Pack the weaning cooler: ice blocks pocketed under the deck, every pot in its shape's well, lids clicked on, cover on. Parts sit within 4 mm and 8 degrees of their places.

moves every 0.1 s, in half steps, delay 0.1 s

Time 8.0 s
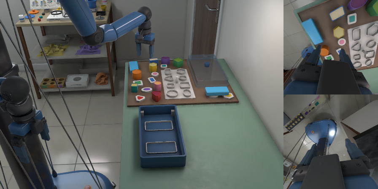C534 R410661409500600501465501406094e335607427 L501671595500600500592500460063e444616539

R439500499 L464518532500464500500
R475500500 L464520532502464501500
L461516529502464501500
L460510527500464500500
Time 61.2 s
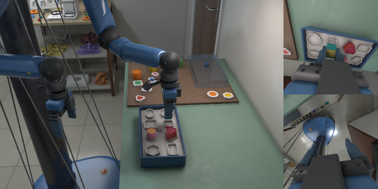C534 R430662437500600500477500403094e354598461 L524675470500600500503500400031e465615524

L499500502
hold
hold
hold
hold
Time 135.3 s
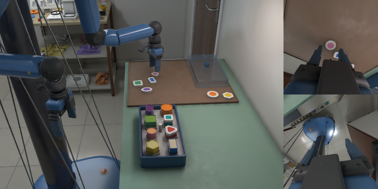C534 R430661438500600500477500403094e354598461 L515687587500600500542500409055e444622551

hold
L500522500
L500544500
L500550500
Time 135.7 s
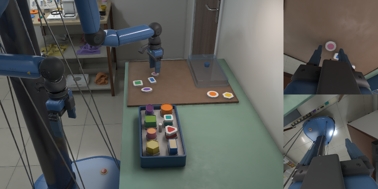C534 R430662438500600500477500403094e354598461 L515691587500600500542500409055e444622551

L502542501
L500522500
hold
hold
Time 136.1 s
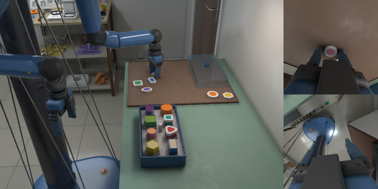C534 R430661438500600500477500403094e354598461 L515698587500600500542500409055e445622551

L500500500500500500475
hold
hold
hold
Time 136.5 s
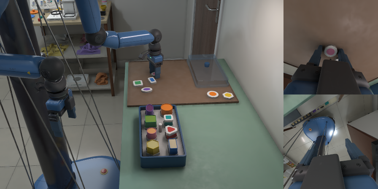C534 R430661438500600500477500403094e354598461 L515698587500600500542500409055e445622551

hold
hold
hold
hold
L500480500
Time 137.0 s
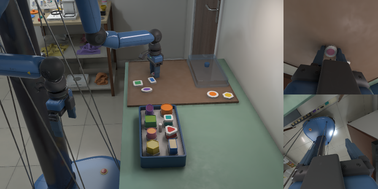C534 R430661438500600500477500403094e354598461 L515698587500600500542500409041e445622551

L501458498500502500500
L500442487500508500500
L498432474500514500500
L495436446500518500500
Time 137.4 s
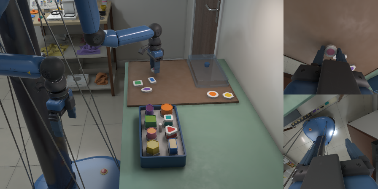C534 R430661438500600500477500403094e354598461 L515688585500600501539500408041e443622550

L495448420499522502500
L494466403499522502500
L495478395497522501500
L493490393498522499500
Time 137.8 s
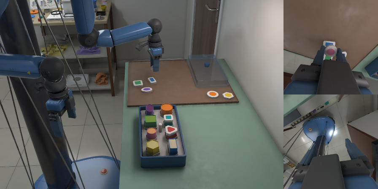C534 R430662438500600500477500403094e354598461 L514678567500600501524501403041e437622547

L493498393498522499500
L493500393497522501500
L493500393497524501500
L493500393498524499500
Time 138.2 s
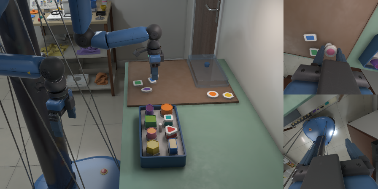C534 R430661438500600500477500403094e354598461 L512677544500600501507501400041e433622548

L494498391498522499500
L494498391497522501500
L493500393497522501500
L495500393498522499500
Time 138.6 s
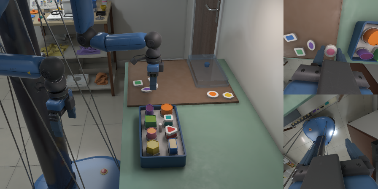C534 R430661438500600500477500403094e354598461 L511676521500600501490501400041e435622549

L494500391500522500500
L494500391499522502500
L494498391497524501500
L494498391497524501500
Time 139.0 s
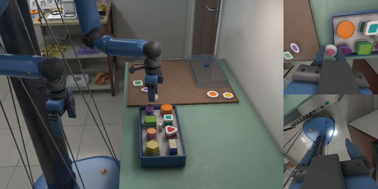C534 R430661438500600500477500403094e354598461 L510676497500600501474501404041e443622544

L493500393498522499500
L493500393498522499500
L494498391500522500500
L495498393499522502500
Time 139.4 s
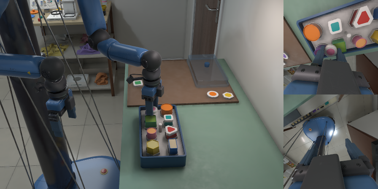C534 R430661438500600500477500403094e354598461 L508676474500600500457501410041e452620533

L494498397497522501500
L495502412498518499500
L497504434500514500500
L499504466
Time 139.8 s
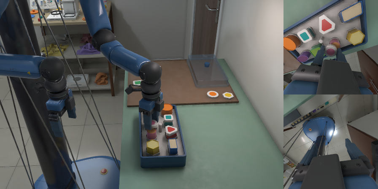C534 R430662437500600500477500403094e354598461 L507677453500600501445501417041e459615519

L499500491498502499500
hold
L499500502
L500502500
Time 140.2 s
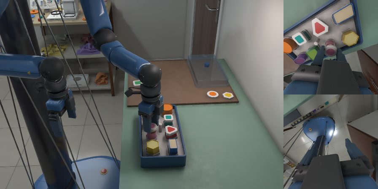C534 R430661438500600500477500403094e354598461 L507677450500600500443500418041e461613516

L500510500
L499518502
L499520502
L502518501
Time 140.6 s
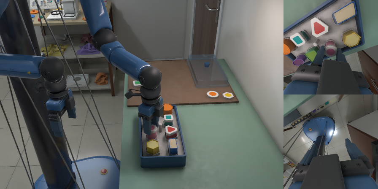C534 R430662438500600500477500403094e354598461 L507680450500600500443500418041e461613516

L500514500
L500508500
hold
hold
L499514502
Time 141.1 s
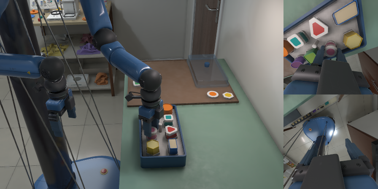C534 R430661438500600500477500403094e354598461 L507682450500600500443500418041e461613515

L499520502
L499522502
hold
L499516502
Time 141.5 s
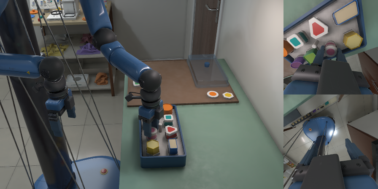C534 R430661438500600500477500403094e354597461 L507682450501600500443500418041e461613515

L499510502
L499508502
hold
hold
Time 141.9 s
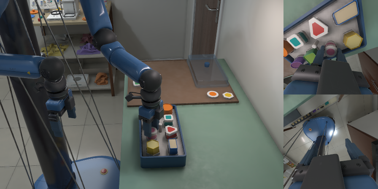C534 R430662438500600500477500403094e354598461 L507682450500600500443500418041e461613515

L499508502500500500510
hold
hold
hold
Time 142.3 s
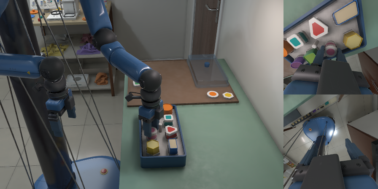C534 R430661438500600500477500403094e354598461 L507682450500600500443500418041e461613515

hold
hold
L500494500
L498472499
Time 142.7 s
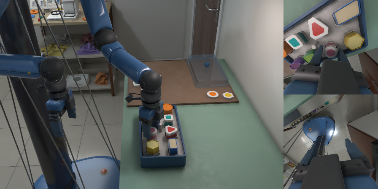C534 R430661438500600500477500403094e354598461 L507683451500600500443500418051e461613515

L498454506500498500512
L496454532502494501500
L491466565501488503500
L488484589501482503500
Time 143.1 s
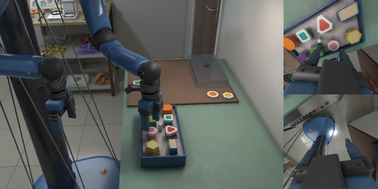C534 R430662437500600500477500403094e354598461 L506674455500600500446500416063e459614518

L485498602503480503500
L484504606503480505500
L484504604503480505500
L485506602503480503500
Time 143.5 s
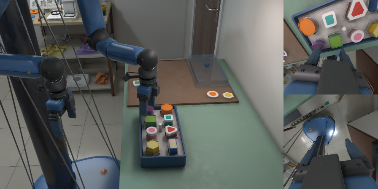C534 R430661438500600500477500403094e354598461 L503673477497600501459499409063e451620533

L484506604503480503500
L484506604503482503500
L484504604501482503500
L484504604501480503500
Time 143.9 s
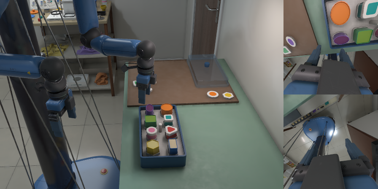C534 R430661438500600500477500403094e354598461 L500674500494600501472500404063e441622546

L484504604503480503500
L485506602503480503500
L485506602501480503500
L485504602501482503500
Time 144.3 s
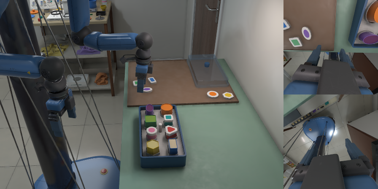C534 R430661438500600500477500403094e354598461 L496675523492600501487500401063e429622552

L484504604503482505500
L486506605503480505500
L487508603501480503500
L488518601501482503500
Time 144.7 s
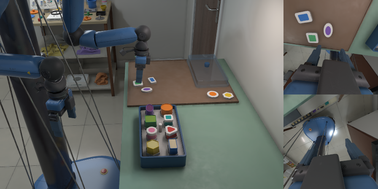C534 R430661438500600500477500403094e354598461 L493676545488599499502499400063e420620549

L488530593503482503500
L491544566503484503500
L496550539501488503500
L498534518
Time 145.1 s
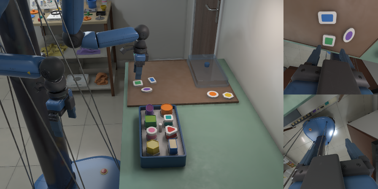C534 R430661438500600500477500403094e354598461 L490684562486599497515499401063e421620543

L500512506502498501500
hold
hold
L500522500
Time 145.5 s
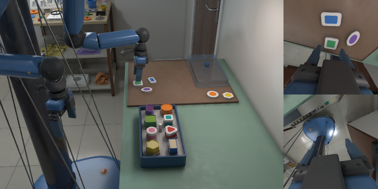C534 R430661438500600500477500403094e354598461 L490687564486599497517500401063e422621543

L500544500
L500548500
L500540500
L500522500
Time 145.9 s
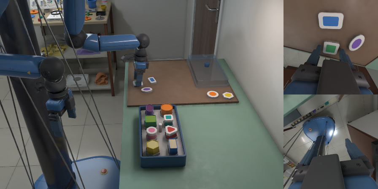C534 R430661438500600500477500403094e354598461 L490695564486599498517500401063e423621543

L500506500
hold
L500500500500500500475
hold
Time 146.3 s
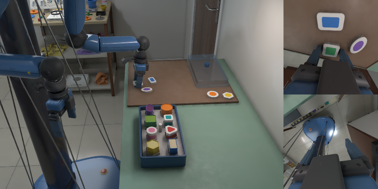C534 R430661438500600500477500403094e354598461 L490697564486599498517500401063e424621544

hold
hold
hold
hold
hold
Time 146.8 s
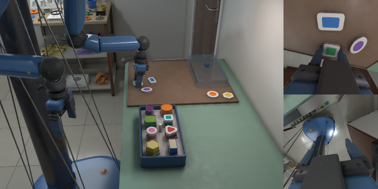C534 R430661438500600500477500403094e354598461 L490697564486599497517500401049e424621544

hold
L500480500500500500490
L501458498
L501442490
L503436478500502500500
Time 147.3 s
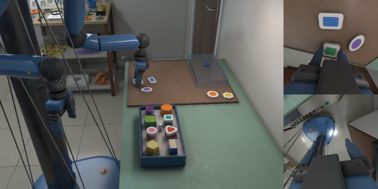C534 R430661438500600500477500403094e354598461 L491693564486599498517500401049e423621543

L507438452
L512446426500504500500
L515462410
L516478402497504501500
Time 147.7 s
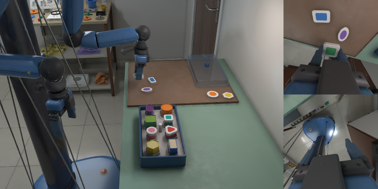C534 R430661438500600500477500403094e354598461 L492680554487599499515501401049e421620546

L519488399497504501500
L516494400497504501500
L517498398498504499500
L517500398
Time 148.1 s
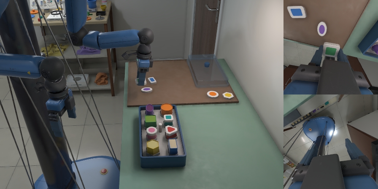C534 R430661438500600500477500403094e354598461 L496676532486599499512501401049e426621550

L517498398498502499500
L517498398497504501500
L517498396497504501500
L517498396498504499500
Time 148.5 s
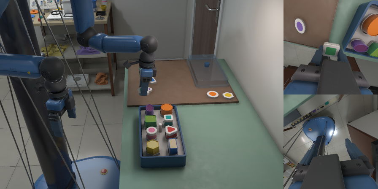C534 R430661438500600500477500403094e354598461 L499676510486599500509501400049e437622548

L519498399498504499500
L519498399
L517498398497502501500
L516498402500504500500
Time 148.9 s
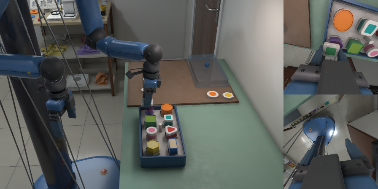C534 R430661438500600500477500403094e354598461 L503676488486599500506501400049e449621539

L514500418500504500500
L509504440
L504504468
hold
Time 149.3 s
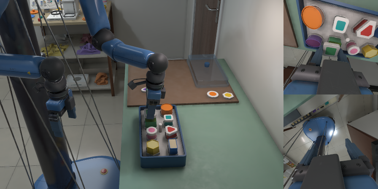C534 R430662437500600500477500403094e354598461 L505676470486599501504501400049e458618527

L500500500498500499500
hold
hold
L502510501500502500500
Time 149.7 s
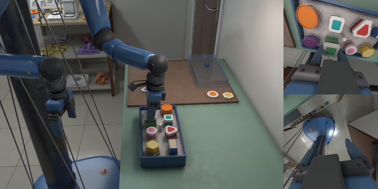C534 R430661438500600500477500403094e354598461 L506676469486599500504500400049e458617526

L502520501
L500520500
L500516500
L499512502
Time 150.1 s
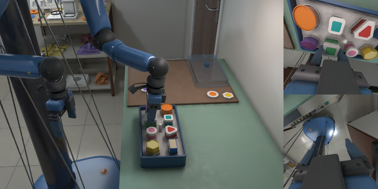C534 R430662438500600500477500403094e354598461 L506680469486599500503500400049e458617526

L499508502
L500504500
L500504500
hold
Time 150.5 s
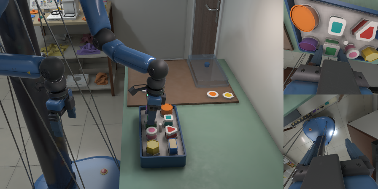C534 R430661438500600500477500403094e354598461 L506681469486599500503500400049e459617526

hold
L500512500
L500520500
L499522502
L499522502
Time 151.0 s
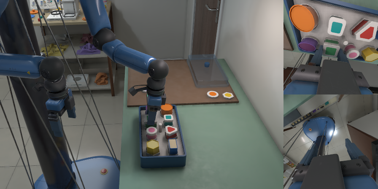C534 R430661438500600500477500403094e354598461 L506681469486599500503500400049e459617526

L499516502
L499508502
hold
hold
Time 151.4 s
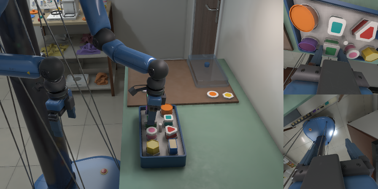C534 R430662438500600500477500403094e354598461 L506681469486599499503500400049e459617526

hold
L497508501502500501510
L499508502502500501500
hold
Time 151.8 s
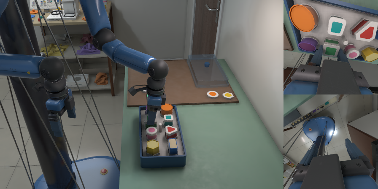C534 R430661438500600500477500403094e354598461 L506681469486599500503500400049e459617526

hold
hold
hold
L498494499
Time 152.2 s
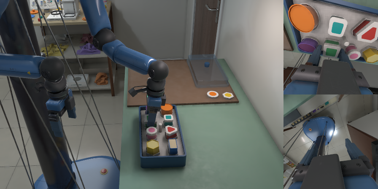C534 R430662438500600500477500403094e354598461 L506683469486599500503501400059e459617526

L498478499
L501464504500500500492
L499462527501500498500
L498470556501498496500
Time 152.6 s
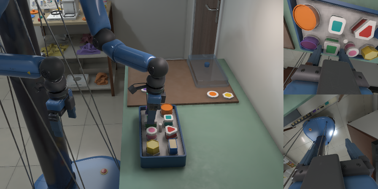C534 R430661438500600500477500403094e354598461 L506678469486599500503500400059e458617527

L496484583499498496500
L495498599499498496500
L495506606501498496500
L495506606501498496500
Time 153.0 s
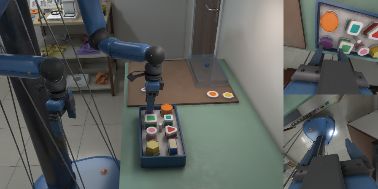C534 R430662438500600500477500403094e354598461 L505674486489599499505500400051e450621537

L495506604502498494500
L497508604502498494500
L497508604502498494500
L495508606502498494500
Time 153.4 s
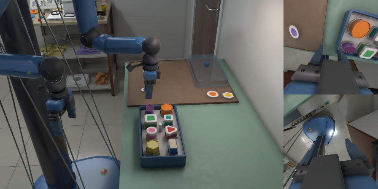C534 R430661438500600500477500403094e354598461 L504676509493600499506500400051e438622547

L495506606502498494500
L497508604
L496518600502498494500
L496532594502498494500
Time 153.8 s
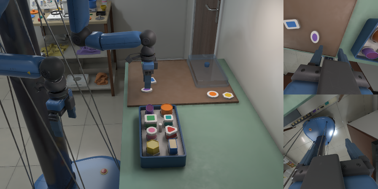C534 R430661438500600500477500403094e354598461 L503677532496600499508499400051e428621550

L498546569
L499550540503500497500
L501534517
hold
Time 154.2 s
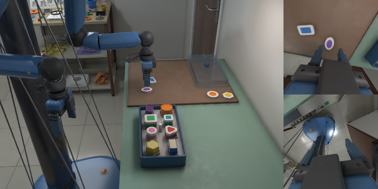C534 R430661438500600500477500403094e354598461 L503686547499600500509500400051e424621548

hold
hold
L500522500
L500544500
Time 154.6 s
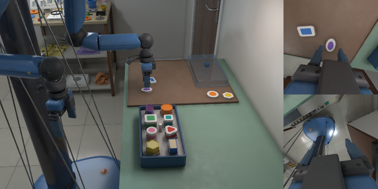C534 R430661438500600500477500403094e354598461 L503687547500600500508500400051e423621548

L500548500
L500540500
L500524500
hold
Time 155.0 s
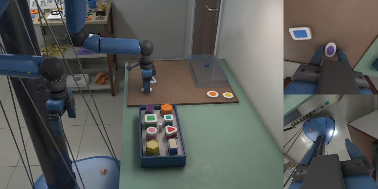C534 R430661438500600500477500403094e354598461 L503697547500600500508500400051e425621548

hold
L500500500498500499475
hold
L500500500500500500500
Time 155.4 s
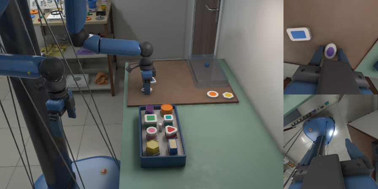C534 R430661438500600500477500403094e354598461 L503698547500600500508500400051e425621548

hold
hold
hold
hold
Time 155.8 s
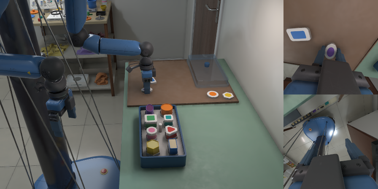C534 R430661438500600500477500403094e354598461 L503698547500600500508500400037e425621548

hold
L500480500
L500462500500502500500
L499464489500512500500
L501472477500524500500
